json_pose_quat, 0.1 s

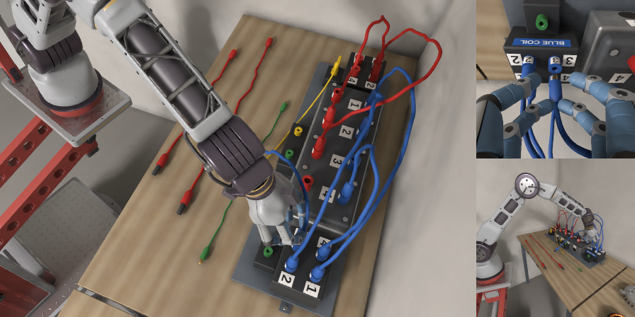R 309 -738 169, 18 -45 -87, 93 37 0, 33, tips 18 -24 147, 18 24 146, -18 10 144, -18 -10 144. Base. Camera 30 -827 852, 41 34 -85, 64 -77 1
{"arm": {"position": [0.309, -0.738, 0.169], "rotation": [0.209, 0.545, 0.800, -0.140], "gripper": 0.033, "thumb": [0.018, -0.024, 0.147], "index": [0.018, 0.024, 0.146], "middle": [-0.018, 0.010, 0.144], "ring": [-0.018, -0.010, 0.144]}, "base": [0.000, 0.000, 0.000]}

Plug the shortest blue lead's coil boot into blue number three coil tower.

{"arm": {"position": [0.309, -0.738, 0.165], "rotation": [0.209, 0.545, 0.800, -0.139], "middle": [-0.018, -0.009, 0.134], "ring": [-0.018, 0.009, 0.134]}}
